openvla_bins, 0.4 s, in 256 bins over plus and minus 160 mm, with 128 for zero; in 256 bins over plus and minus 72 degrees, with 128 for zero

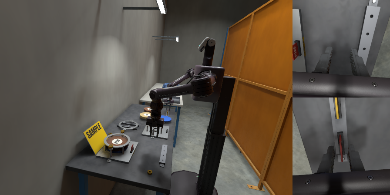R 266 143 1792, -7 96 26, -98 -12 18, 25. L 53 251 993, -7 96 26, 98 12 -18, 34. Base. Camera 624, 7 -96 -25

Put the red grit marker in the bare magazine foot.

127 136 130 128 128 128 58 128 128 128 128 128 128 78 128 128 128
